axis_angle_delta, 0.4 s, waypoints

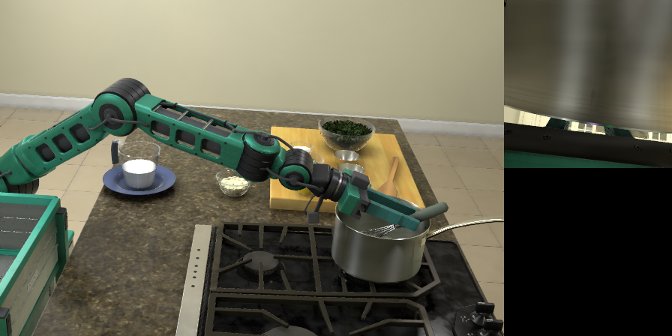R -8 -1030 152, -4 -94 -34, 100 -4 0, 44. Camera -1306 -664 849, 91 -1 -42, 2 -100 6

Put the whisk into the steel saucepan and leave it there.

position: 0.0 0.3 0.7; rotation: -0.39 -0.92 0.05 0.1
